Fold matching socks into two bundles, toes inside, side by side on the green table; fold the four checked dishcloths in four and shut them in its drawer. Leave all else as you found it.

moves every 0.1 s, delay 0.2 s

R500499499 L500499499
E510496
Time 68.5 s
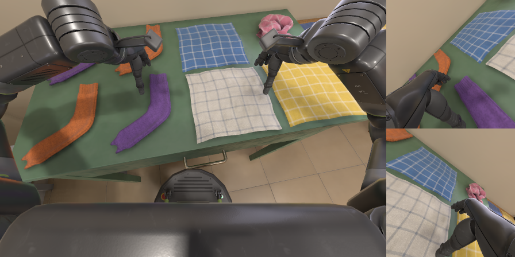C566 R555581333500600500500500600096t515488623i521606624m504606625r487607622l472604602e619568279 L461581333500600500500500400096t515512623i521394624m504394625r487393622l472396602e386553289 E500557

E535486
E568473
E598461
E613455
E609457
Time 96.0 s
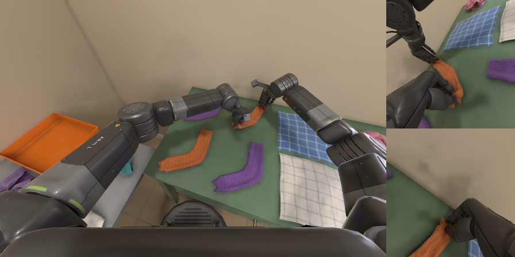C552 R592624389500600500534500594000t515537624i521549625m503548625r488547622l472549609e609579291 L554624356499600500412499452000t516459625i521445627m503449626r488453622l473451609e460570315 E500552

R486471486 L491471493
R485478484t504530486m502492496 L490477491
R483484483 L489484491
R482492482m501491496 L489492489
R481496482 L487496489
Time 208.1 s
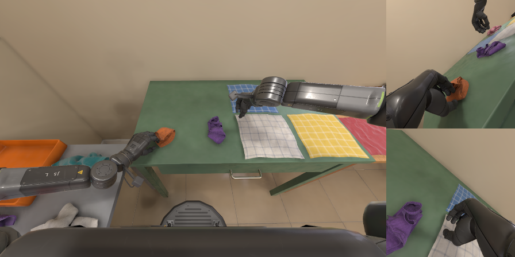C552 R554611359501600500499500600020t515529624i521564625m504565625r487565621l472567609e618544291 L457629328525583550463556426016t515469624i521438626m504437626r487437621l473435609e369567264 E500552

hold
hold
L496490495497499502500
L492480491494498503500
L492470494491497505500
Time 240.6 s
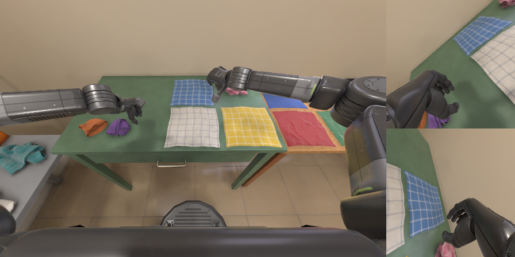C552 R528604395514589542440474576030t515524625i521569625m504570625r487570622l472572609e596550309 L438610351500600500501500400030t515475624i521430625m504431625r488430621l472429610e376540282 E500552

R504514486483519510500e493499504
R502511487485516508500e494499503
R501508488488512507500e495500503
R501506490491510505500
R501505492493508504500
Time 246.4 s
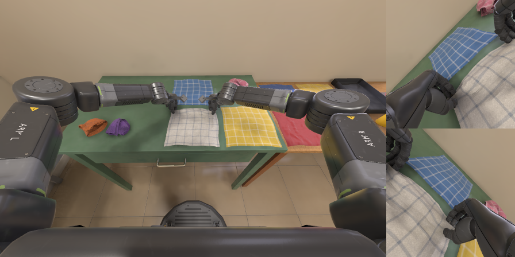C552 R527633385500600500482500598011t515533625i521560625m504558625r487557622l472559609e589561312 L473633386500600501483501402006t515465624i521445626m504443625r487443622l472441610e414554313 E500552

R501503497t500507499i500495500m500495500r500494500l500495500 L498502496t500495500i500507498m500505500r500505500l500506499
R502503497t500506500i500495500m500495500r500494500l500495500 Lt500494500m500505500r500505500l500506499
Rt500505500i500495500m500495500r500495500l500495500 L499503497t500493499i500502499m500506499r500505500
R502503497t500507499i500494499m500499499 L499503497t500492497i499505498m500503498r500504500
R502503497t500503499i500493498 Lt502480493i498512496m501506497
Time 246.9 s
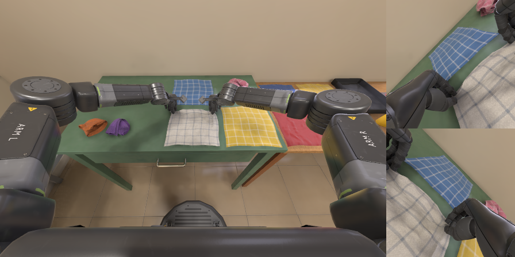C552 R527633384500600500482500598000t515538626i521554626m504552626r487548622l472551609e589561311 L473633385500600501483501401000t515462626i522447626m504448626r487450622l472450609e413554313 E500552

R502503497499501500500t501509497i500495498m501496498 Lt503470486i498518492m501508495
Rt502520492i499489496m501492497 L499502498t504468484i498520491m501509495
Rt503530486i498484493m501489495
Rt504533484i498482492m501489495
Lt504469485
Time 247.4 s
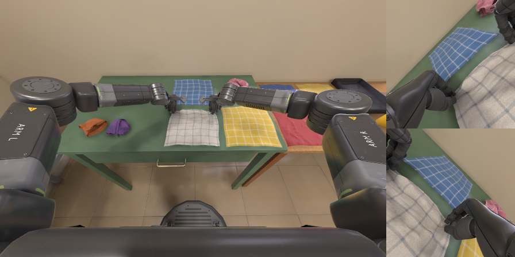C552 R527633384500600500482500598000t515539625i522553626m504553626r487547622l472549609e590561311 L473633385500600500483500401000t515459625i520448626m505449625r487453622l472451609e413554313 E500552

hold
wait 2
R502497496500500500500 L499496496
R502491493501500500500 L499490493501500500500
R502484491503500500500 L498483491503500500500
R502480490504500500500 L498480489504500500500
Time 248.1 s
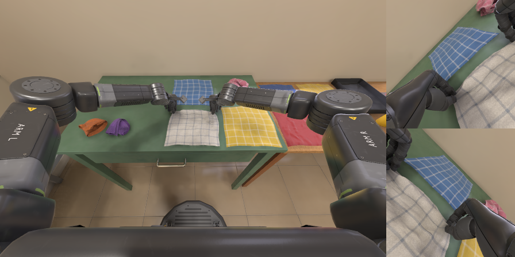C552 R527633383500600500482500598000t514539625i517553626m505553626r487547622l472549609e591560310 L473633384500600500483500401000t515459625i521447626m505449625r487453622l472451609e412553312 E500552

R502479488505501500500 L499479487505500499500
R501479486506501501500 L499479486506500499500
R501479484507500501500 L498479485507500499500e485491492
R501479483508500501500 L498479483508500499500
R501481481509500501500e516496490 L498480481509500499500
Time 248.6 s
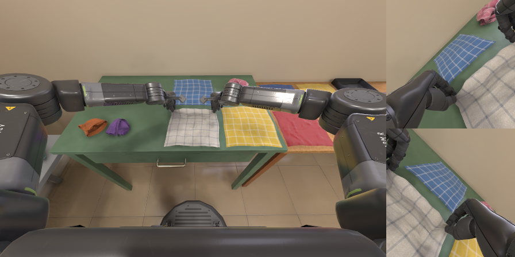C552 R527622377498599510483490598000t514539625i517553626m505553626r487547622l472549609e598557307 L473622378502599510483510402000t515459625i521447626m505449625r487453622l472451609e405549309 E500552

R501483480510500502500e515498490 L498483479510500498500
R501486479510500502500 L498486478510500498500
R501489478510500502500 L498489478510500498500
R500491478509500501500 L499490478509500499500
R501492478509500501500 L499492478509500499500
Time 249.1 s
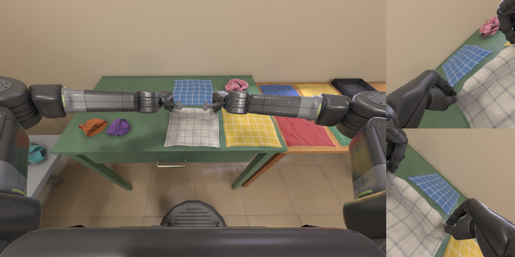C552 R527614368495596527483473595000t514539625i517553626m505553627r487547622l472549609e606557302 L472614369505596527483527405000t515459625i521447626m505449625r487453622l472451609e396549303 E500552

R500494480508501501500 L499494479508500499500
R500496482507501502500 L498496482507500498500e492506493
R500498488504500501500 L499498488504500499500
L499499495
R501499499 L500499499
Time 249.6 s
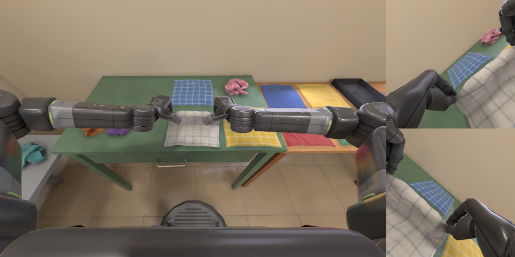C552 R526612360493592539484461591000t514539625i517553626m505553627r487547622l472549609e609561298 L472612361507592538484539409000t515459624i521447626m505449625r487453622l472451609e391552300 E500552

L500499500500500500500
hold
R500500496501500500500 L499500496501500500500
R500502491504500500500e501503498 L499502490504500500500
R499504485506500501500 L500505484506500499500
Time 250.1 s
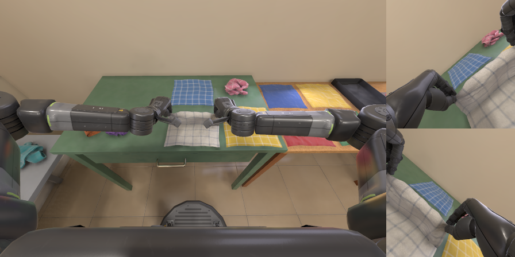C552 R527612359493592539484460590000t514539625i517553626m505553627r487547622l472549609e610561298 L472611360507592539484540410000t515459624i521447626m505449625r487453622l472451609e391553299 E500552

R499505482507500501500 L500506481507500499500
R499507481507500501500 L500507480507500499500
R499508481507500501500 L500508480507500499500
R499510480506500501500 L501510480506500498500
R499510480505500501500e500514496 L501511480505500498500e500513497
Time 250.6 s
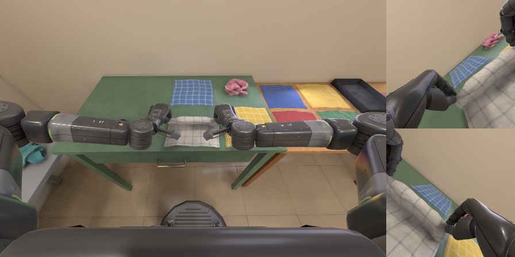C552 R526615352492587549485451586000t514539625i517553626m505553627r487547622l472549609e611568296 L472615353508587549485549414000t515459624i521447626m505449625r487453622l472451609e389561297 E500552

R499511481504500501500e499512496 L500511481504500499500
R499513482504500501500e499513496 L500513481504500500500
R499514484503500501500 L500514483503500500500
R499515484502500500500 L501516484502500500500
R499515486502500500500 L500515485502500499500
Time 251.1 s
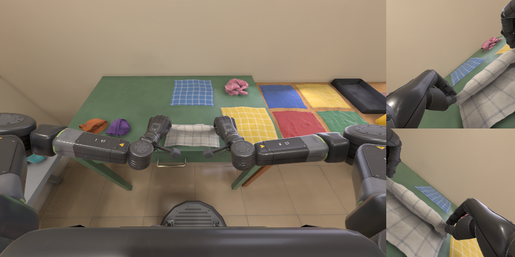C552 R526621343491583556486444581000t514539625i517553626m505553627r487547622l472549609e610575293 L472621344510583556486556419000t515459624i521447626m505449625r487453622l472451609e390568296 E500552

R499516487 L500515487
R500515489501500500500 L499514489501500500500
R500513490 L500513490
R500510493 L500510493
L499505497
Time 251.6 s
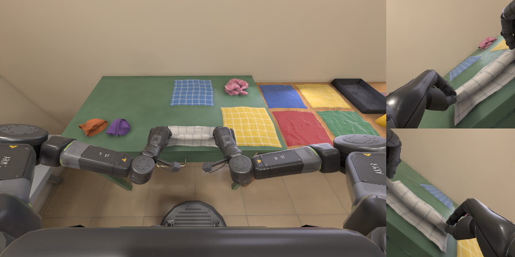C552 R525628337490581558486442580000t514539625i517553626m505553627r487547622l472549609e610581291 L472628337510581558486559420000t515459624i521447626m505449625r487453622l472451609e390575294 E500552

L499501499
hold
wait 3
L500499501
hold
hold
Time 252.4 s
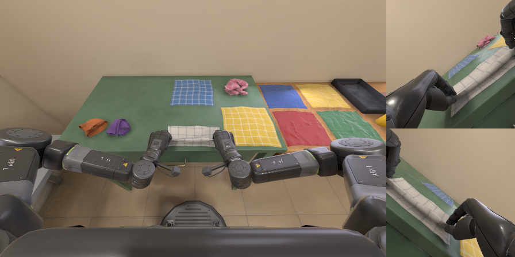C552 R525630336490581558486442580000t514539625i517553626m505553627r487547622l472549609e609582290 L472630336510581558486558420000t515459624i521447626m505449625r487453622l472451609e390576293 E500552

hold
R501497501502500501500 L500497501502500499500
R501495503503500501500 L500494502503500499500e501498502
R501494505503500501500e501496502 L500494503
R501495506502500501500 L501495504502500500500
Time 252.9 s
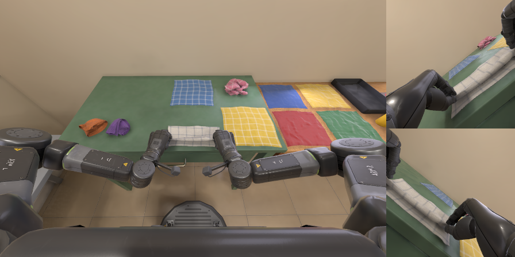C552 R526629337490580559486440579000t514539625i517553626m505553627r487547622l472549609e610582290 L472629337511580559486560421000t515459624i521447626m505449625r487453622l472451609e390575294 E500552

R500498506 L501498504
R500501505501500500500 L501501504
R500503505 L501503503
R500505504 L500504503
L500503501
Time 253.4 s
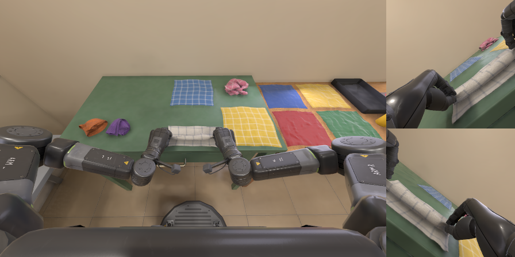C552 R526629340489578561487438577000t514539625i517553626m505553627r487547622l472549609e609581291 L472629339511579561486561422000t515459624i521447626m505449625r487453622l472451609e391575294 E500552

R500501500
hold
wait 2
R500500498 L500500499
R501500497t504524490i503488495m499493496r500504500l500504500 L500501497t502479490i499513494m500504497r500496500l500496501
R501500495t502506496i503499498m499504499r500510501l499511501 L500501495t501496497i500498499m499495499r500490501l499491501
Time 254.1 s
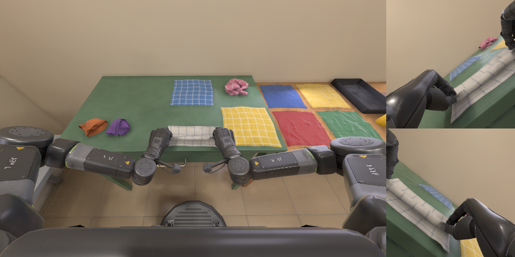C552 R526630340489578561487438577000t514539625i517553626m505553627r487547622l472549609e609582291 L472630339511579561486562422000t515459624i521447626m505449625r487453622l472451609e391575294 E500552

R501500494t501494499i502508499m499509499r500513500l499513501 L500500494t500509500i500494499m499489500r500487500l500486500
R501501492499499500500t500491500i501510500m500509499r501509499l500511500 L499500492501500500500t500511501i500490500m500489501r500492499l500489500
R501500490t500490501r500507499l501505499 L498500491t500512501i500491499r500493499l501494500
R501500489500500500500t500495501i501503501m500502500l501503499 L498500490t500505500i500496500r500496500l501497500
R501500489t500499500e500501499 L498500489t500501500
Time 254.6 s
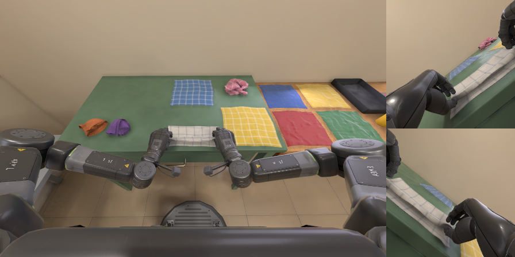C552 R526631337489579560486439578016t515532624i521563625m504563625r488561621l472563610e610582289 L472631336511578561486562423015t515468624i521438625m504438625r487440621l472437609e391577293 E500552

R502500489500500500500i500499500 L498500489499500500500m500501500
R501499490499500500500 L498500490t500499500
R501499490498500500500 L499500491499500500500e499500500
R501499491498500499500 L499499491498500500500e500499501
R502499492498500499500 L499498493
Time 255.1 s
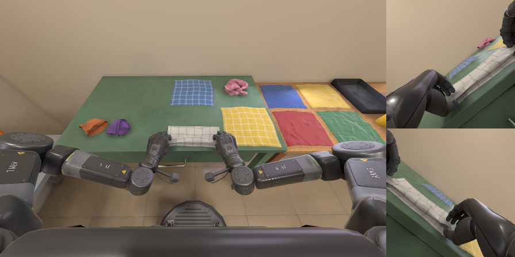C552 R527631331489580559486440579016t515531624i521562626m504563625r487563621l472565609e611583288 L471631331511579560486561422016t515469624i521437625m504438625r487437621l473435609e390578292 E500552

R501499494 L499498494498500501500
R501499496499500500500
R500499498
L500499500
hold
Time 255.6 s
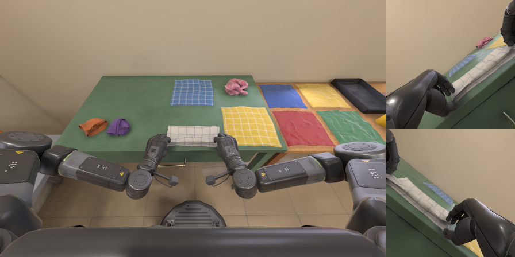C552 R527631329490581558486441580016t515531624i521562626m504563625r487563621l472565609e612583287 L471631329510581558486559421016t515469624i521437625m504438625r487437621l473435609e389577292 E500552

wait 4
R500499501
hold
hold
hold
R502492495498500500500 L497492496498500500500
R505485492495500499500 L493485493495500501500
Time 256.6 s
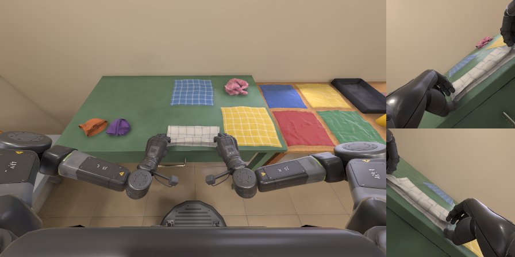C552 R527631329490581558486441580016t515531624i521562626m504563625r487563621l472565609e612583288 L471631329510581558486559421016t515469624i521437625m504438625r487437621l473435609e389577292 E500552

R509479493492500498500 L489479494492499502500
R512478497491500498500e513475498 L487478498490499502500e484472494
R515477500489500498500e516469496 L485477503489500502500
R517477503488500498500e517467493 L483477506488500502500
R519478507488500497500 L481478508488500502500
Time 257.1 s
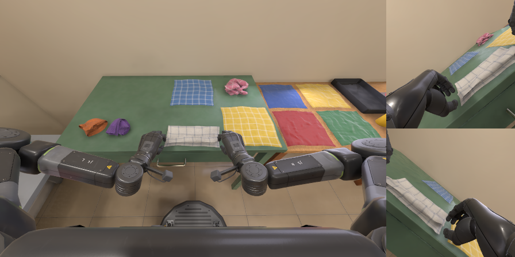C552 R532622327492588546484453587016t515531624i521562626m504563625r487563621l472565609e618573286 L465622327508588547485547413016t515469624i521437625m504438625r487437621l473435609e382567289 E500552

R520479510488500497500 L480479510488500502500
R520482512488500498500 L480481511488500502500
R518485512490500499500 L482485511490500502500
R512491508494500499500 L489491507494500501500
R504496503
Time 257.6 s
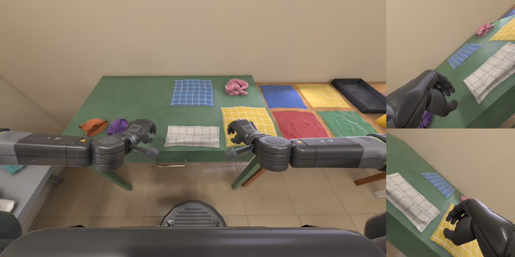C552 R543612332495596527483473595016t515531624i521562626m504563625r487563621l472565609e626558280 L455612332504596527484527405016t515469624i521437625m504438625r487437621l473435609e374552280 E500552

hold
L500499500
L500499500
R495500502497499500500t500495500i500505500m500505500r500505500l500506500 L505500502497501501500t500506500i500495500m500494500r500494500l500494500
R487501506491497498500t500489500i500511500m500511500r500510500l500511500 L513501506492504502500t500511500i500489500m500488500r500490500l500490500
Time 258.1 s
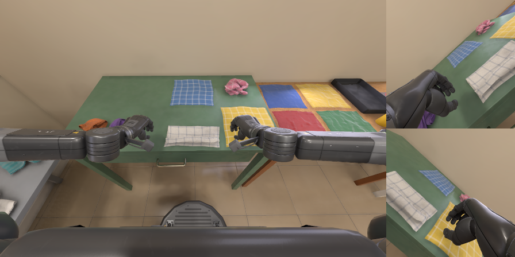C552 R543612332496597525483474595017t515531624i521562626m504563625r487563621l472565609e626557279 L454612332504597525484526405016t515469624i521437625m504438625r487437621l473435609e373551279 E500552

R479502510487496497500t500484500i500516500m500513500r501510500l500514500 L521502510487505503500t500516500i500484500m500484500r500488500l500486500e519483529
R475504512486495497500t500482500i500517500m500514500r501514501l500517500e476489533 L525504512485506503500t500517500i500483500m500483500r500485500l500485500
R474507511487495497500i500512500m500513500r500513500l501510500e476492531 L526507511487506503500t500513500i500488500m500488500r500488500l500487500
R476510509490496498500r500511500e475496527 L525509509490504502500t500507500r500491500
R477514506493497499500l500502500 L523513507493503501500
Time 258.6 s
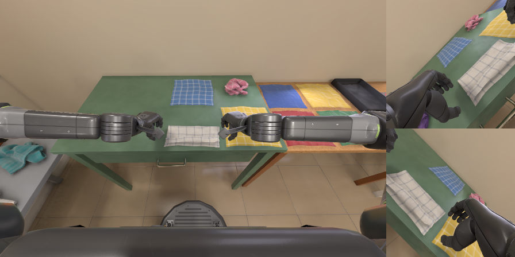C552 R534614335499600506475494597056t515511624i521583626m504581626r488581622l472585609e617553292 L464614335501600506475506403057t515489624i521417626m504417626r487419622l472415610e383544291 E500552

R480519505r500502500 L521518505
R485523502l500502500 L516523502
R490526500 L511526500
R495526498 L505526498
R498523497 L502523496
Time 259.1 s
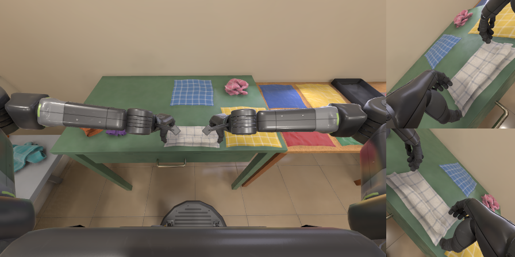C552 R524626338500600500473500596062t515508624i521585626m504585625r488586622l473588609e608559300 L474626338500600499472500404062t515492624i521415626m504415625r487415622l473412610e393549301 E500552

R500516497 L500516496
R500507497 L500508497
hold
R500499499
hold
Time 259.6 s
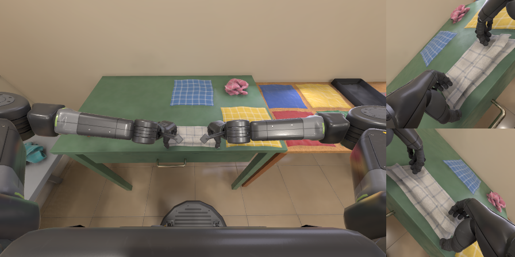C552 R524632337500600500473500596062t515508624i521585626m504585625r488586622l473588609e607563300 L474632337501600500472500404062t515492624i521415626m504415625r487415622l473412610e393555301 E500552

hold
R500499496 L500499497
R500499493e500497501 L500498493e501497500
R500499490 L500498490500500501500
R500498489 L500499489
R501499489 L500500489
R500499489 L500499489
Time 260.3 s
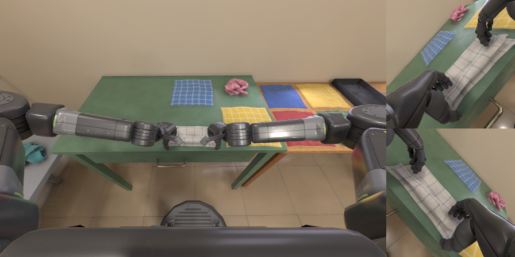C552 R524632334500600500473500596062t515508624i521585626m504585625r488586622l473588609e607563300 L474632334500600500472500404062t515492624i521415626m504415625r487415622l473412610e394554301 E500552

R500499489 L500499489
R500499489 L500499489
R500499490 L500499490
R500499491 L500499491
hold
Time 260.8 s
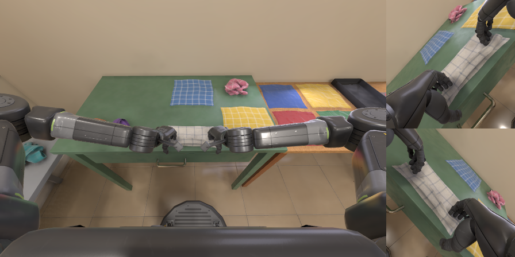C552 R524632328500600500473500596062t515508624i521585626m504585625r488586622l473588609e608564299 L474632329500600500472500404062t515492624i521415626m504415625r487415622l473412610e393555301 E500552

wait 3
R500499499
L500499499
R500499496 L500499496
R500500494500500499500 L500500493500499500500
R500500491 L500500491
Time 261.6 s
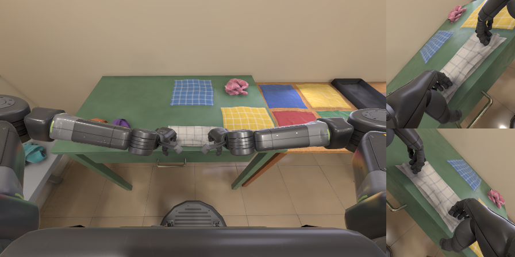C552 R524632328500600500473500596062t515508624i521585626m504585625r488586622l473588609e608565299 L474632328500600500472500404062t515492624i521415626m504415625r487415622l473412610e392556301 E500552

R500500490 L500500490
R500500489 L500500489
R500500488 L500500488e500501500
R500500488500499500500 L500499488
R500499489 L500499489
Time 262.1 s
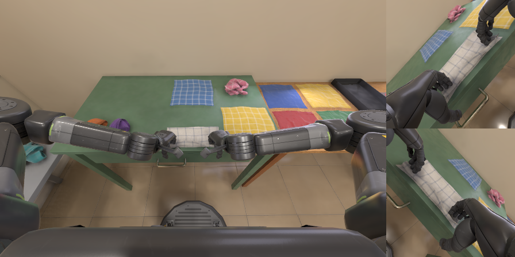C552 R524632323500600500473500596062t515508624i521585626m504585625r488586622l473588609e608566298 L474632323500600500473500404062t515492624i521415626m504415625r487415622l473412610e392557300 E500552

R500499489 L500499489
R500499489e498499501 L500500489
R500500490e499500501 L500500490
R500499492 L500499492
R500499495 L500499495
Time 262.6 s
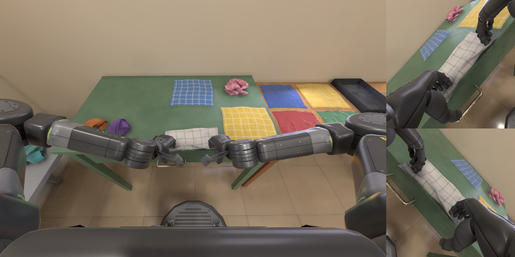C552 R524632318501600500472500596062t515508624i521585626m504585625r488586622l473588609e608567298 L474632318500600500473500404062t515492624i521415626m504415625r487415622l473412610e392559300 E500552

hold
hold
hold
R505492498 L494492498501500500500
R511484497 L488484496501501500500
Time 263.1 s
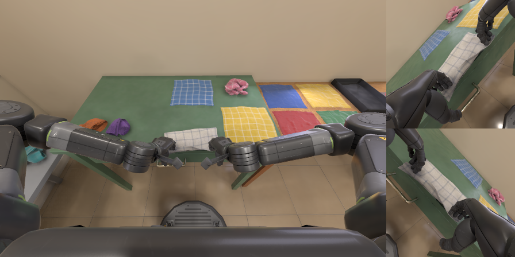C552 R524632316501600500472500596062t515508624i521585626m504585625r488586622l473588609e608567298 L474632316500600500473500404062t515492624i521415626m504415625r487415622l473412610e392559300 E500552

R516478497500501501500 L483478498e481481484
R518477498 L480477501e478478480
R521477503 L478477506
R522478509 L478477510
R522479515 L478479514
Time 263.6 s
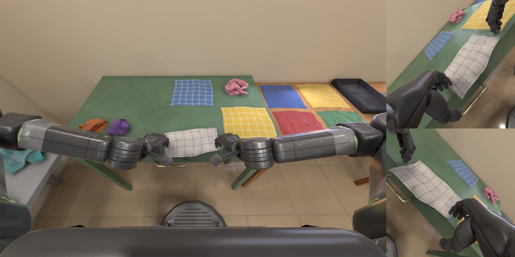C552 R532623316500600500473500596062t515508624i521585626m504585625r488586622l473588609e617560291 L465623317500600501472501404062t515492624i521415626m504415625r487415622l473412610e382551291 E500552

R521480519 L479480517
R520483521 L481483519
R517486519 L484486518
R511492512 L490492512
hold
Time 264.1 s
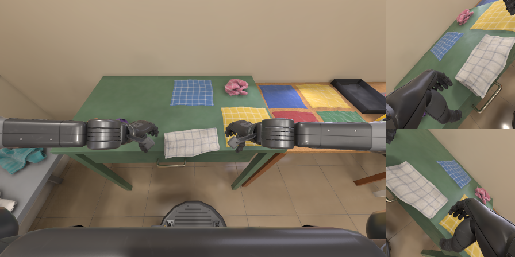C552 R542614325500600500473500596062t515508624i521585626m504585625r488586622l473588609e625552281 L455614326500600500472500404062t515492624i521415626m504415625r487415622l473412610e375545280 E500552

R500499501
hold
hold
hold
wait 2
L500500499
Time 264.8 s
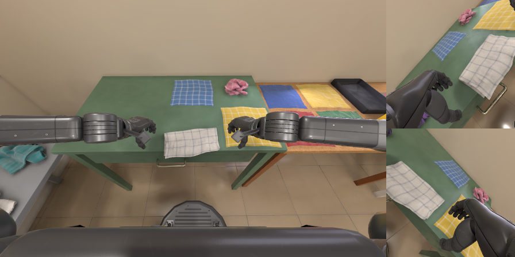C552 R543613327500600500473500596062t515508624i521585626m504585625r488586622l473588609e625552281 L454613326500600500472500404062t515492624i521415626m504415625r487415622l473412610e374544280 E500552

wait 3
R491500501500496500500t500506500i500495500m500494500r500495500l500495500 L495498503t500493500i500505500m500506500r500506500l500504500
R482500502500492500500t500512500i500490500m500489500r500489500l500489500e490497515 L489496506t500487500i500511500m500511500r500511500l500510500
R475499504501489500500t500512500i500489500m500488500r500488500l500489500e486495520 L485495507i500512500m500512500r500511500l500510499
R473499504501488500500t501504500i500498500m500499500r500494500l500495500e485498520 L484496507t500496500i500502500m500501500r500505500e492496487
R471500504500487500500t501513498i500494499m500497499r500497500l500497500e483500521 L483495508t501487498i500506499m500503499r500503500l500503500
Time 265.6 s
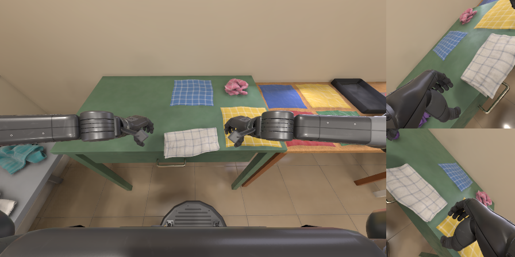C552 R537613328500600500464500593043t515518624i521576626m504576626r488576622l473578609e622551286 L451612328500600500472500404041t515481625i521425626m504425626r487424622l473422609e372544276 E500552

R470500504500487500500t500502500i500497500m500498500e481499522 L483494509t500499500i500502500m500502500l500502500
R470500504500486500500t500505499i500493499m500496499 L482495508t500494499i500506499m500505499
R469500504500485500500t500496501i500501500m500499500 L482495508t500505500i500499500m500501500
R468500504500485500500i500501500 L483495508t500503500i500499500
R467500503501484500500 L483495509
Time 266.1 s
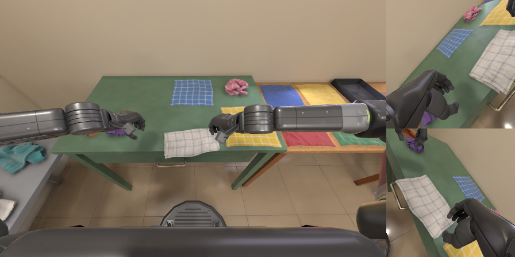C552 R522614330500600500443500582032t515525624i521570625m504572625r488573622l473575609e613550296 L442610332500600500472500404031t515475624i521430625m504428625r487427622l473425609e369543269 E500552

R468500503501484501500 L484495509
R469501503500483501500 L484495509
R469501503500483500500e477495517 L485496508
R470501503500483500500e476494516 L486497507
R470501502500482500500e475495515 L488497507
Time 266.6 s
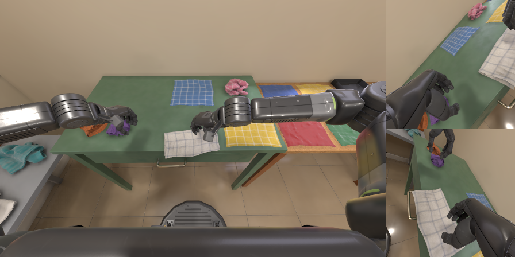C552 R505614332500600500421500562036t515522625i521572625m504573625r488573622l473575609e601550306 L433608337500600500472500404035t515478624i521428625m504428625r487427622l473425609e367544264 E500552

R471502502500482501500e474496514 L489497506
R471504501500481501500 L490497506
R472504501500481501500 L491497506
R473504500501481501500 L492497506
R475505500501482500500 L492498505
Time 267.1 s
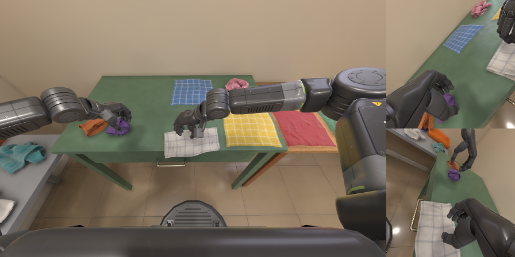C552 R488616333500600500405500530036t515522625i521572625m504573625r488573622l473575609e588548313 L427607341500600500472500404035t515478624i521428625m504428625r487427622l473425609e367544262 E500552

R476506499501483500500 L492498504
R478507499500484500500 L493498504
R481509499500487501500 L494498505
R483509499500488501500 L494498505
R487510499500490500500 L494498504500500500500
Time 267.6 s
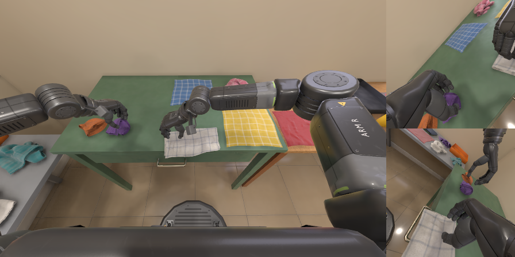C552 R477620333500600500400500505036t515522625i521572625m504573625r488573622l473575609e576553317 L423607344500600500472500404035t515478624i521428625m504428625r487427622l473425609e367544261 E500552

R489510499500492499500 L495498504
R491514499501495498500e483507502 L495499504
R493516499501496497500e482505502 L496499504
R497512499
hold
